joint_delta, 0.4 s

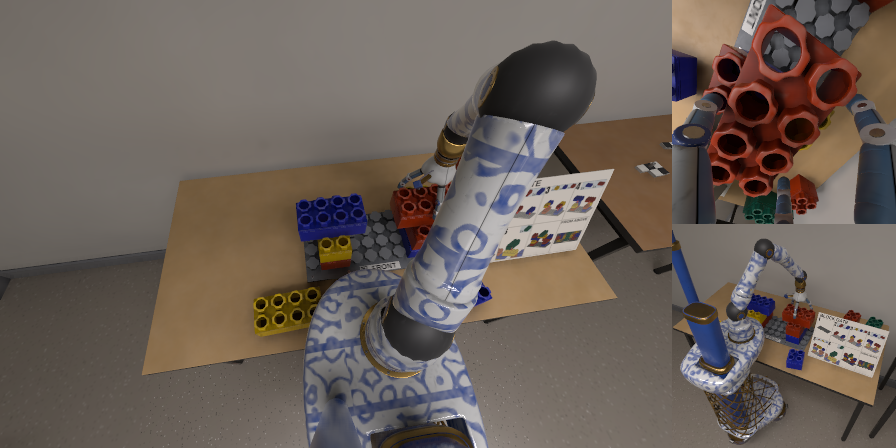R joints 31 28 3 111 -1 39 -28, 443 -203 217, 2 0 -100, 100 2 2, 142, tips 0 -82 147, 71 41 146, -71 41 147. Torso joints 571. Base. Head -8 60. Camera 6 142 859, 50 -7 -87, -14 -99 0

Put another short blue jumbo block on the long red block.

R576401495560508544388500t500500500i501501500m500500500
